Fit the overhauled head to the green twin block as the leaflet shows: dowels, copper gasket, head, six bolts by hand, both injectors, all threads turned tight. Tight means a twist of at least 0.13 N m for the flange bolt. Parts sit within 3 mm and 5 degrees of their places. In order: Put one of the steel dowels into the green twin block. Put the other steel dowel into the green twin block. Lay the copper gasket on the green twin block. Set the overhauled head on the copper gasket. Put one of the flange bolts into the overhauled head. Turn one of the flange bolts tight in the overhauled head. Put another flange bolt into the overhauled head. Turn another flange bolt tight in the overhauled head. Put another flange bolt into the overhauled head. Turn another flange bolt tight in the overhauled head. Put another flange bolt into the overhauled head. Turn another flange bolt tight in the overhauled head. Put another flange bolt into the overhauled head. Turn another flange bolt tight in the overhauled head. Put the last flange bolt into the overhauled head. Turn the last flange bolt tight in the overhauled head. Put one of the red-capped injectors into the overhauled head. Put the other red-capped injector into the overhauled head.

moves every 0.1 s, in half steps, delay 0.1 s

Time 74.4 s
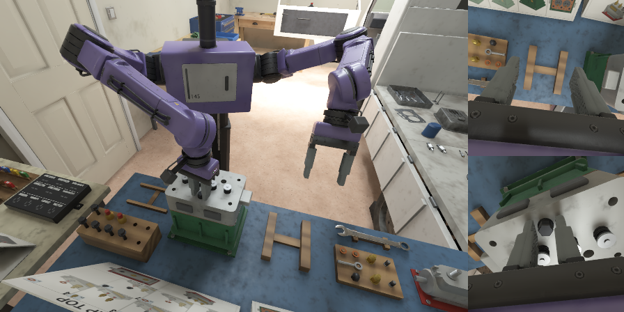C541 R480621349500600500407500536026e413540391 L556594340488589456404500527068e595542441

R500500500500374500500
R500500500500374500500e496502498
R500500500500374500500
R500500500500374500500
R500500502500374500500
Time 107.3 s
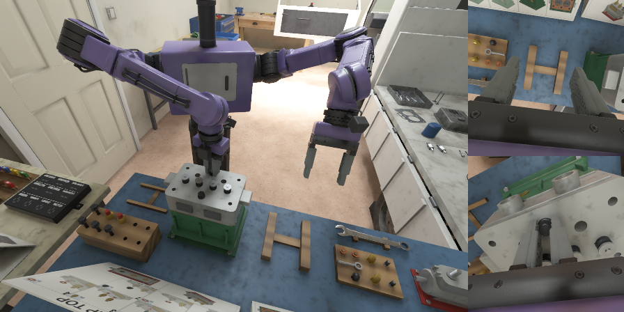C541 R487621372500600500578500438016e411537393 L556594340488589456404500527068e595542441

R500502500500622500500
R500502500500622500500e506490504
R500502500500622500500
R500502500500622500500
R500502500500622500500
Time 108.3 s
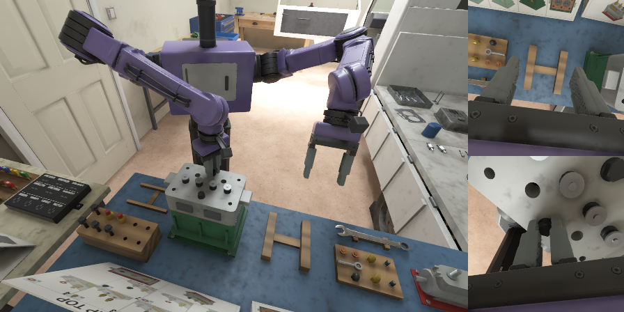C541 R487621372500600500413500450016e413533395 L556594340488589456404500527068e595542441

R500500500500622500500
R500500500500622500500e512484511
R500500500500622500500
R500500500500616500500
R500500500500580500500
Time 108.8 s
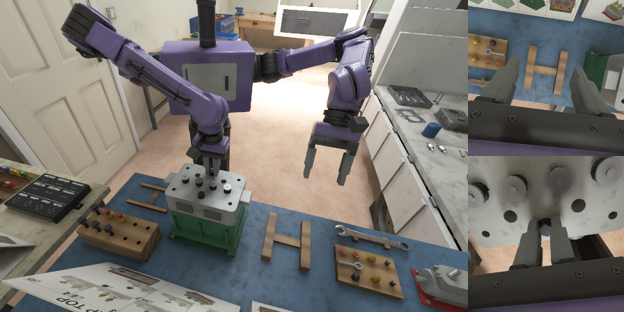C541 R487621372500600500410500543016e415530397 L556594340488589456404500527068e595542441

hold
hold
hold
R500500500500546500500
R500500500500584500500
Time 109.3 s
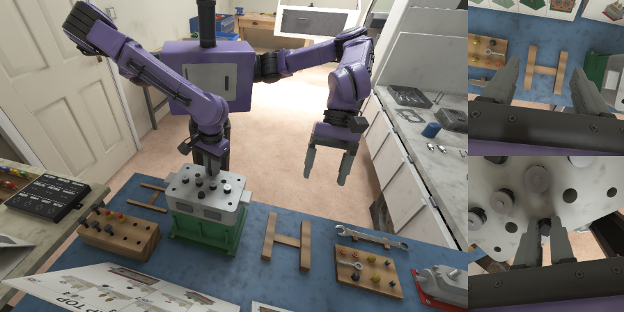C541 R487621372500600500422500563016e416529397 L556594340488589456404500527068e595542441

R500500500500578500500
hold
hold
hold
R500500500500546500500
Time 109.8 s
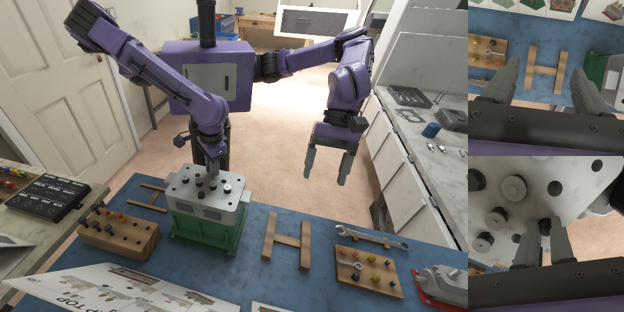C541 R487621372500600500448500585016e417528398 L556594340488589456404500527068e595542441

R500500500500584500500e515484513
R500500500500578500500
hold
hold
hold
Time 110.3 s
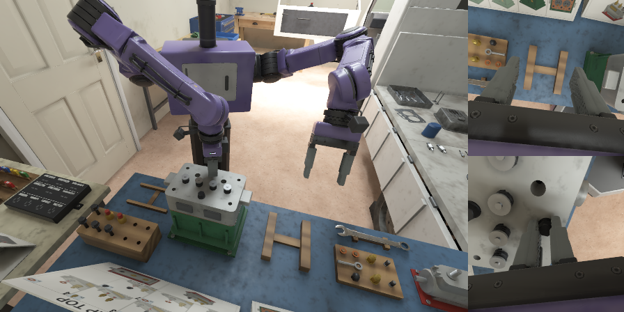C541 R487622372500600500485500599016e419526400 L556594340488589456404500527068e595542441

hold
R498500500500502500512
hold
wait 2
R500494500500498500500
R500488500500494500500
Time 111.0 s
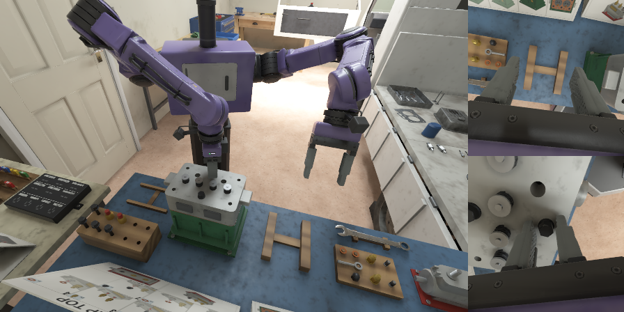C541 R487622372500600500486500599028e419526400 L556594340488589456404500527068e595542441

R500472500500486500500
R500454500500474500500
R494444498500466500500
R480446493500460500500
R457460482500458500500
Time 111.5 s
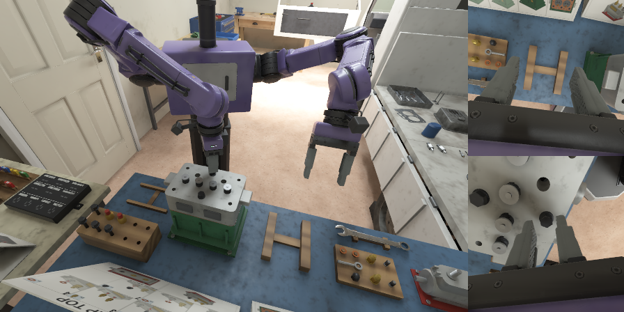C541 R486613371500600500469500595028e415524402 L556594340488589456404500527068e595542441

R431478469500458500500
R414492460500458502500
R404500456500458502500
R404500456500458502503
R404500456500458500500
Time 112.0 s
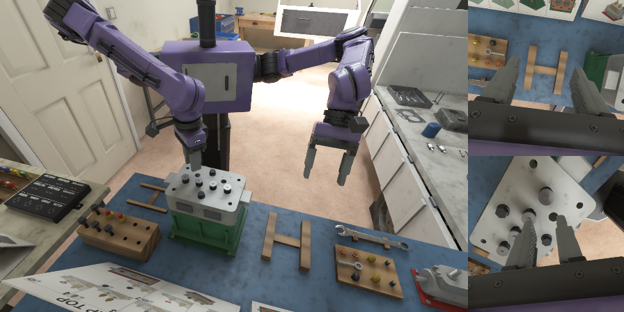C541 R469609364500600500439500579030e399525404 L556594340488589456404500527068e595542441

R404500456500458500500
R404500456500458502500
R404500456500458502500
R404500456500458502500
R406502458500458500503
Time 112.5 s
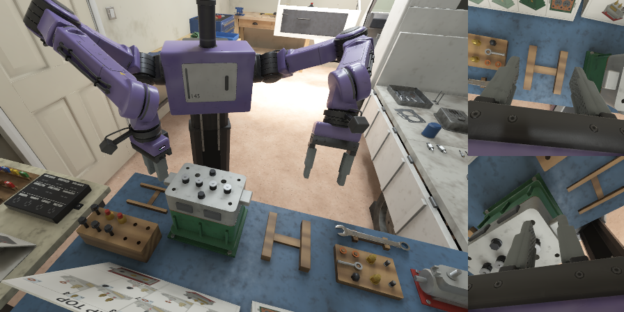C541 R447609354500600500416500554031e385529407 L556594340488589456404500527068e595542441

R408506458500458502500
R414516460500458502500
R422530463500458502500e476520503
R429546467500458500500e478524497
R439562471500458500500
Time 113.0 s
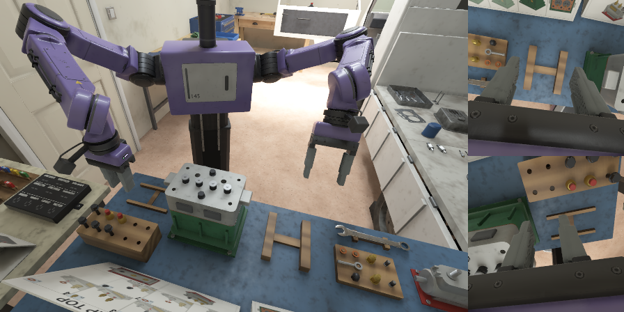C541 R427613345500600500403500523034e377534408 L556594340488589456404500527068e595542441

R449576478498458500500
R455588480498458500500
R459590482498458500500
R463588482500460500500
R469574485500468500500
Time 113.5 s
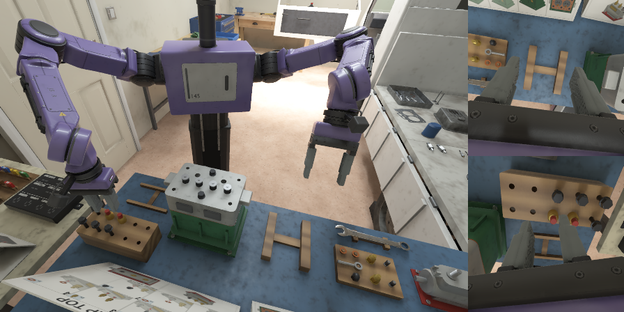C541 R415631339500600500401500490034e374544404 L556594340488589456404500527068e595542441

R476554489498476500500
R486530493498486500500
R494512498
hold
hold
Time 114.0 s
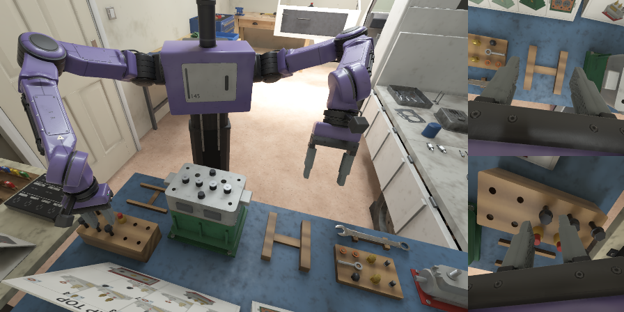C541 R411641338500600500403500475034e374547403 L556594340488589456404500527068e595542441

hold
R500506500
R500516500
R500528500
R500536500
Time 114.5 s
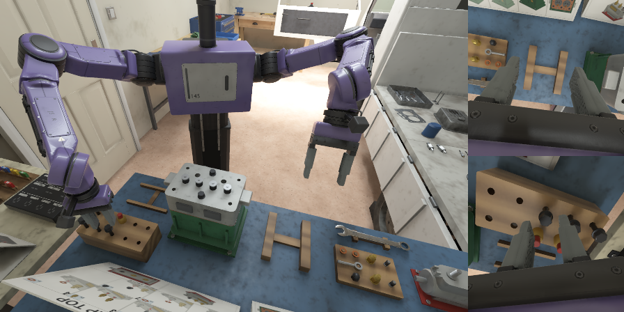C541 R411643338500600500403500475034e374548402 L556594340488589456404500527068e595542441

R500534500
R502526500500498502500
hold
hold
R500500500
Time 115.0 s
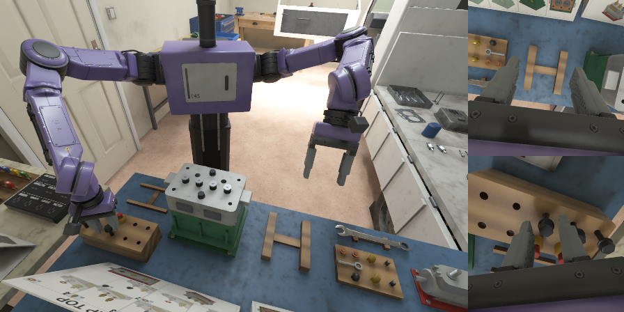C541 R411648337499600500403499475034e375551400 L556594340488589456404500527068e595542441

R500500500500500500466
hold
hold
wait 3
R500492500500496498500
R500482500500488498500
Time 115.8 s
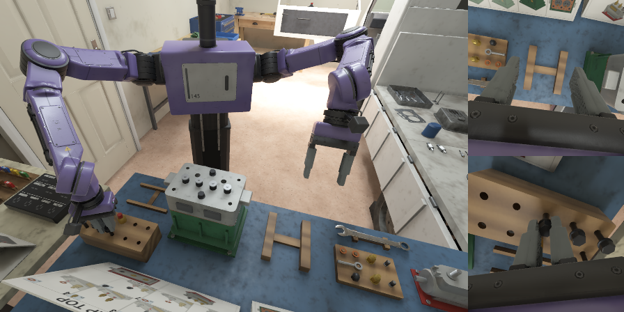C541 R411649337499600500403499475016e375551400 L556594340488589456404500527068e595542441

R500466500500478500500
R500454502500468500500
R500444502500460500500
R500438502500456500500
R500438500500456500500
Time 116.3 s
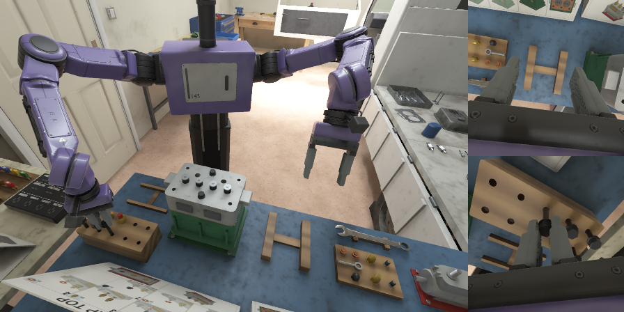C541 R411641338500600500410500457016e374548403 L556594340488589456404500527068e595542441

R500438500500456500500
R500438500500456500500
R500438500500456500500
R502438502500456500500
R504436502500456500500
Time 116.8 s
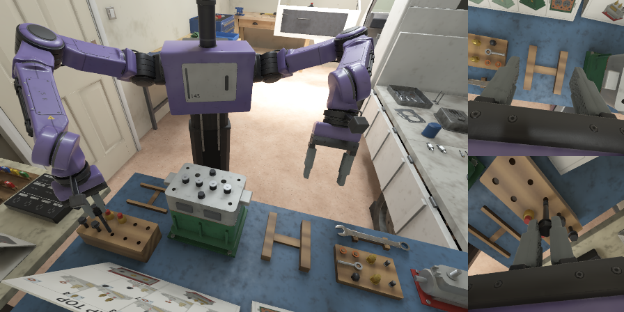C541 R411626338500600499431500428016e372543407 L556594340488589456404500527068e595542441

R506434502502456502500
R510434502502456502500
R512434505500456500500
R512434505500456500500
R512434507500454500500
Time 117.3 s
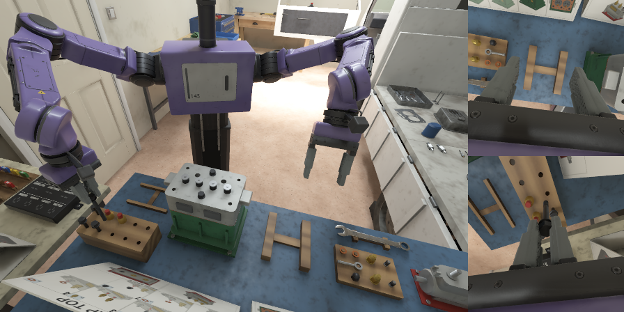C541 R413610338500600499463500407016e373536411 L556594340488589456404500527068e595542441

R514434505500454500500
R516438505500456500500
R520444507500456500500
R524450509500456500500
R530456511500456500500
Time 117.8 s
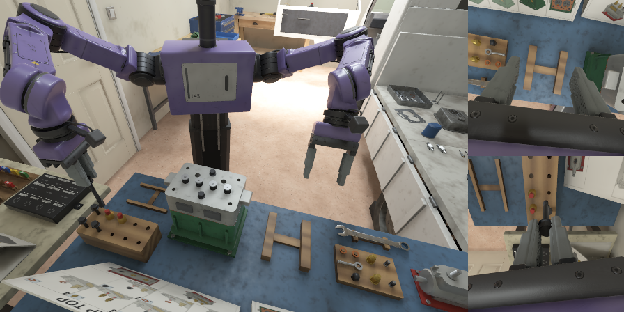C541 R416597339500600499495499400016e375532412 L556594340488589456404500527068e595542441

R535464514500456500500
R541472516500456500500e522480501
R549480518502456500500
R555486520500456500500
R559494521500456500500
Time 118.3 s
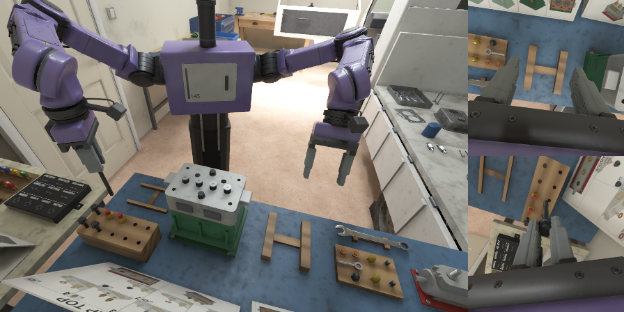C541 R426589343500600500534500406016e380528413 L556594340488589456404500527068e595542441

R559498523500456500500
R561500523500456500500
R563500523500456500500
R565502523500454500500
R565500523500454500500
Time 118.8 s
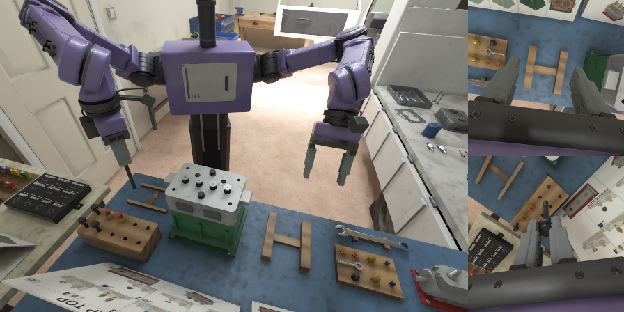C541 R440588348500600500565500424016e385526410 L556594340488589456404500527068e595542441

R563500525500456500500
R561500525500456500500
R561500523500458498500
R557502520500460498500
R543502516500470500500
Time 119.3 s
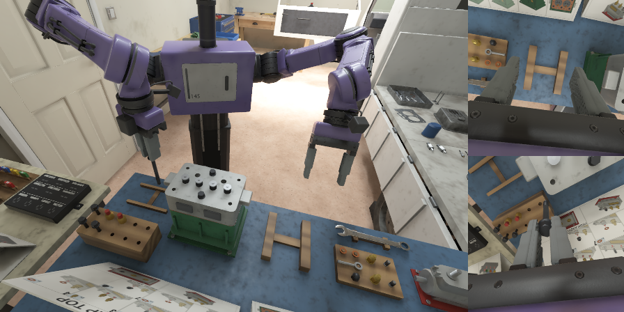C541 R455589353500600500587500451016e391525407 L556594340488589456404500527068e595542441

R530500511500478500500
R516498507
hold
hold
hold
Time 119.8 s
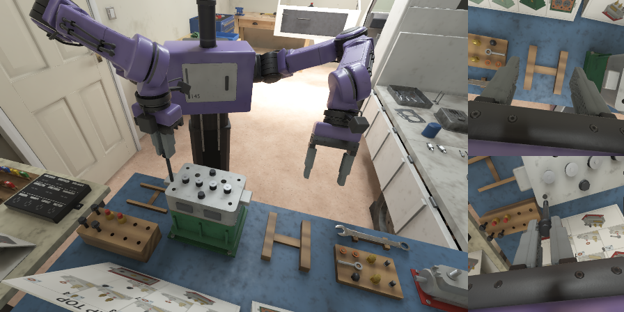C541 R460589355500600500593500463016e394525406 L556594340488589456404500527068e595542441

hold
R500512500
R498524502
R498540502502500500500
R498544502
R500542502
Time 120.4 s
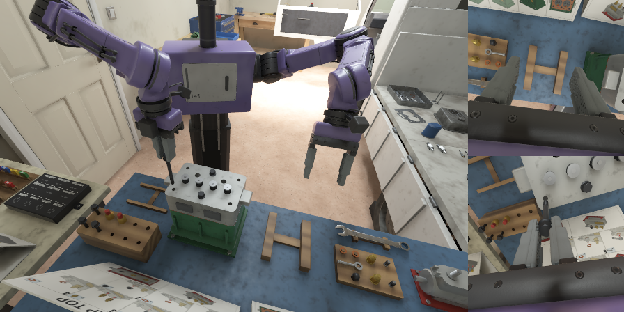C541 R460594355500600500593500462016e393527404 L556594340488589456404500527068e595542441

R500538502
R500544500
R500556500
R500570500e503518484
R500576500
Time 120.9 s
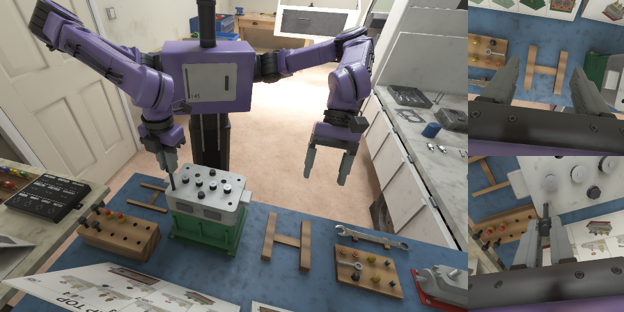C541 R460605355500600500593500463016e393531401 L556594340488589456404500527068e595542441

R498572500
R498564500
R498548498
R498532500500508500500
R500516500500546500500
